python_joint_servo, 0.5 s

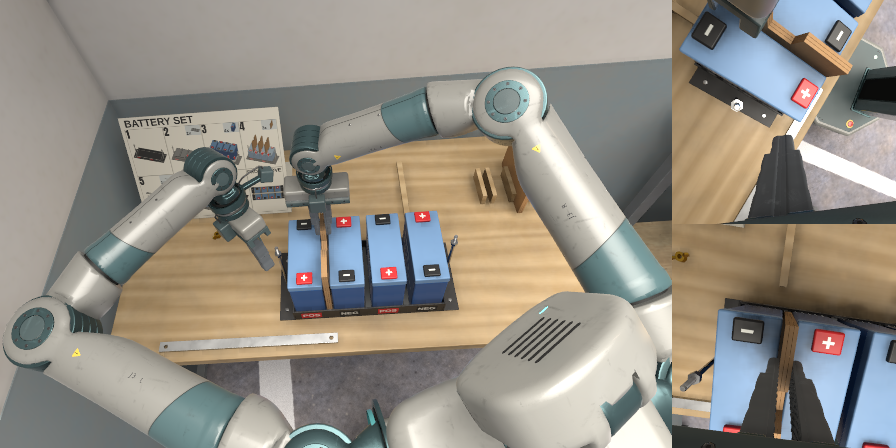R joints 114 -9 -120 78 -56 65 84, 578 152 205, -1 0 -100, -18 -98 0, 12. L joints 94 57 -86 112 109 -95 -3, 502 287 238, -20 -16 -97, -84 -48 26, 0. Torso joints 678. Base. Camera 14 195 1072, 55 -7 -84, -22 -97 -6
right.servo_j([1.994, -0.161, -2.091, 1.365, -0.986, 1.142, 1.459])
right.gripper.move(0.012)
left.servo_j([1.635, 0.995, -1.497, 1.948, 1.910, -1.657, -0.058])
left.gripper.move(0.000)
torso.move(0.678)
base.move(0.000, 0.000, 0.000)

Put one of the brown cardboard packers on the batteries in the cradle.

right.servo_j([1.968, -0.168, -2.108, 1.368, -1.006, 1.114, 1.470])
right.gripper.move(0.009)
base.move(0.000, 0.000, 0.001)
